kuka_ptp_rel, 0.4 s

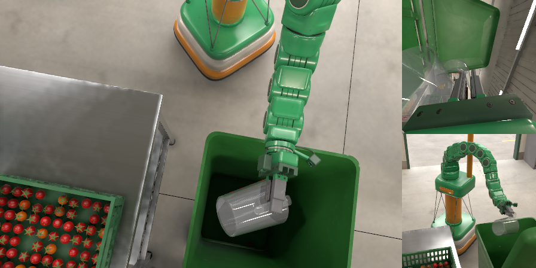R joints -49 18 -20 22 46 -21 70, 515 791 265, 70 69 17, -31 8 95, 13. Camera 630 661 983, -10 -14 -98, -82 57 0

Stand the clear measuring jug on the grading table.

PTP_REL {A1 -0.23, A2 -1.12, A3 1.39, A4 1.09, A5 -0.07, A6 1.04, A7 7.70}
GRIP(0.1)
